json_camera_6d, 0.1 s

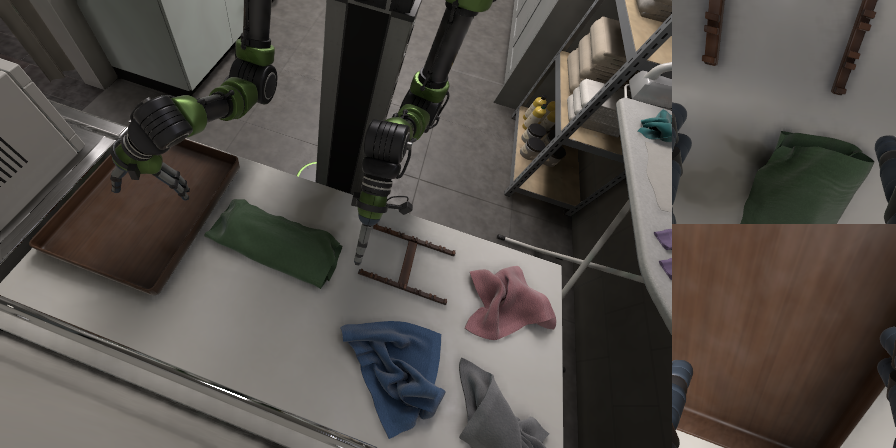R -438 -81 774, -23 48 85, 97 3 25, 126, tips 0 -75 145, 12 74 146, -12 74 147. L 64 18 778, -10 53 84, -18 82 -54, 126, tips 0 75 146, 12 -75 147, -12 -74 147. Base. Camera 1628, 9 -48 -87
{"right": {"position": [-0.438, -0.081, 0.774], "rotation": [-0.091, -0.876, 0.473, 0.968, 0.034, 0.249], "gripper": 0.126, "thumb": [0.000, -0.075, 0.145], "index": [0.012, 0.074, 0.146], "middle": [-0.012, 0.074, 0.147]}, "left": {"position": [0.064, 0.018, 0.778], "rotation": [0.979, 0.201, -0.014, -0.177, 0.823, -0.540], "gripper": 0.126, "thumb": [0.000, 0.075, 0.146], "index": [0.012, -0.075, 0.147], "middle": [-0.012, -0.074, 0.147]}, "base": [0.000, 0.000, 0.000]}

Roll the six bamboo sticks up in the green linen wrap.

{"right": {"position": [-0.405, -0.070, 0.773], "rotation": [-0.253, -0.861, 0.441, 0.946, -0.125, 0.299], "gripper": 0.126, "thumb": [0.000, -0.075, 0.145], "index": [0.012, 0.074, 0.146], "middle": [-0.012, 0.074, 0.146]}, "left": {"position": [0.036, 0.021, 0.775], "rotation": [0.970, 0.242, -0.028, -0.220, 0.819, -0.530], "gripper": 0.126, "thumb": [0.000, 0.074, 0.146], "index": [0.012, -0.074, 0.147], "middle": [-0.012, -0.073, 0.147]}, "base": [0.000, 0.000, 0.000]}
